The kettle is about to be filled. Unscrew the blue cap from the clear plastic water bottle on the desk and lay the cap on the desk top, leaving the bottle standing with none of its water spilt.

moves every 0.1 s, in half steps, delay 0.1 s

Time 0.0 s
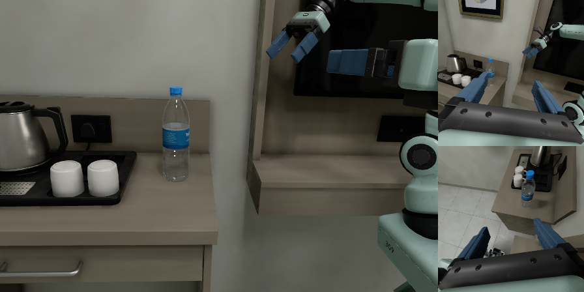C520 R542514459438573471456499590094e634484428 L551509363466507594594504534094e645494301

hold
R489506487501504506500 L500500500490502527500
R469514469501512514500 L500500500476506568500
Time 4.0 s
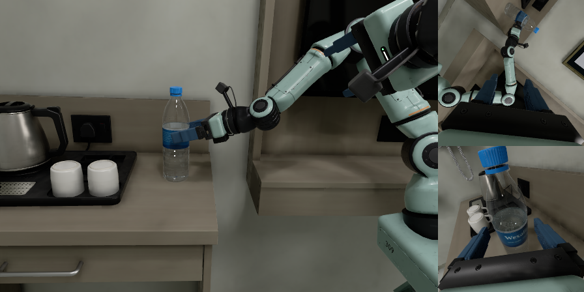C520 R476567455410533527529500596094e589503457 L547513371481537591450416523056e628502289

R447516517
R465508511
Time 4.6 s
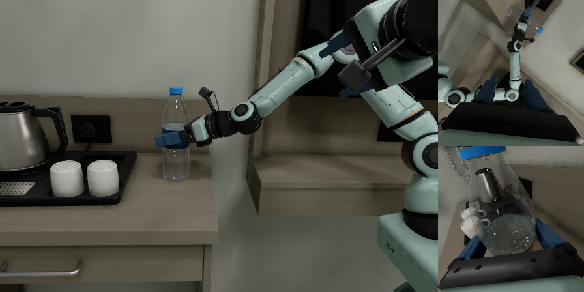C520 R467570458410533527529500596094e581510458 L547514373484541590451418529056e626500293

hold
hold
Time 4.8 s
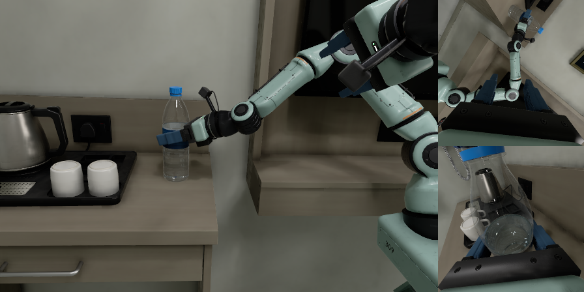C520 R467570458410533528529500596073e581510458 L547514373484541590451418529056e626500293

R500500500
R500500500500500500493
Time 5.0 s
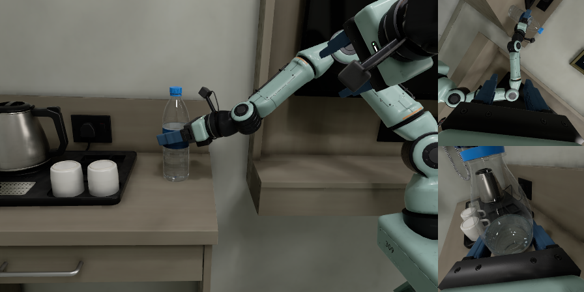C520 R467570458410533528529500596072e581510458 L547514373484541590451418529056e626500293

hold
hold
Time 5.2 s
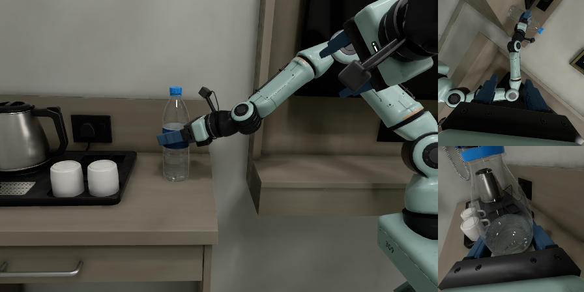C520 R467570458410532528529500596071e581510458 L547514373484541590451418529056e626500293

R513484487 L495506512486508503500
R527468470 L488512523472514506500
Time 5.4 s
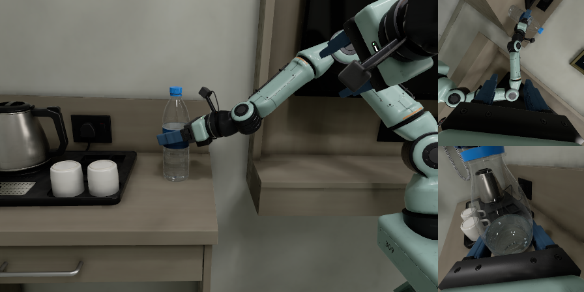C520 R467570458410532528529500596071e581510458 L547514373484541590451418529056e626500293

R551464441 L483516534459520508500
R571468422 L483516536455522508500
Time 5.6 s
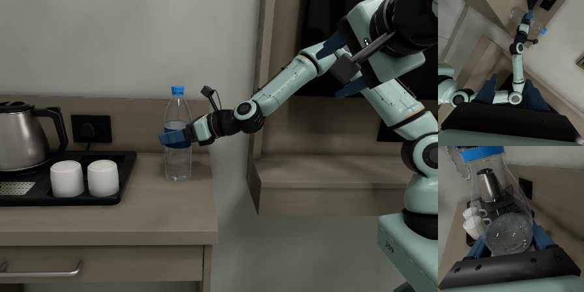C520 R470568456410533528529499596071e582508458 L545515375487549586454420538056e624498296

R586482406 L483516536455524508500
R590488402 L483516534455524508500
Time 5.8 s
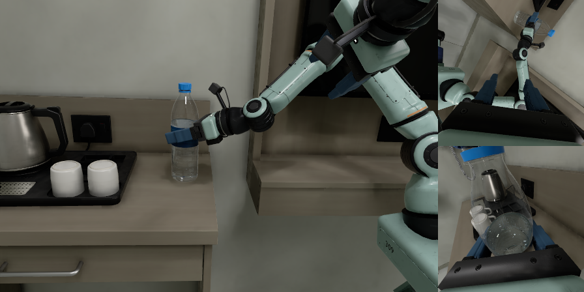C520 R476566449410533527529499596071e585505456 L544516377491559580459425551056e620494304

R590494402 L481516534457524508500
R590496400 L481516534455522508500
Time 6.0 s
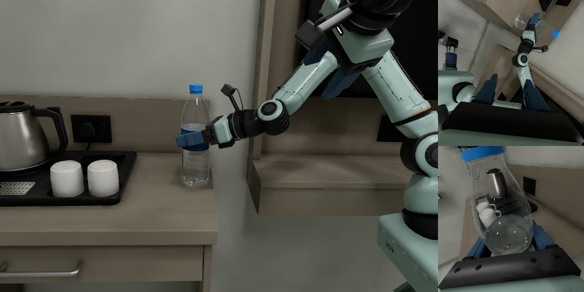C520 R483565441410533527529499596071e588502454 L543517380495569572464431563056e617490314

R592496400 L481516532457524508500
R592494400 L481516532455524508500
